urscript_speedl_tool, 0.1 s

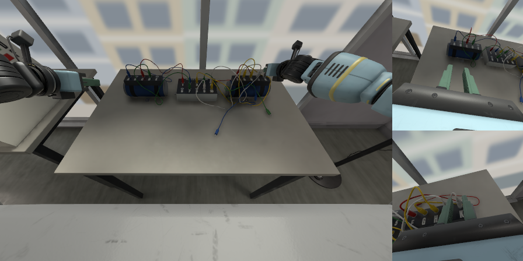R 356 343 613, 1 49 87, 100 0 -2, 22. L -345 254 379, 8 58 81, 100 0 -9, 25. Base. Head 0 54. Camera 1301, 0 81 59, 100 0 0

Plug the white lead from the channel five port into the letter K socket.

speedl(in_tool([0.001, 0.001, -0.013, 0.00, 0.00, 0.00]), a=5) # right
rq_move(204) # right
speedl(in_tool([0.000, 0.000, 0.000, 0.00, 0.00, 0.00]), a=5) # left
rq_move(196) # left
set_base([0.000, 0.000, 0.00])
set_head([0.00, 0.00])
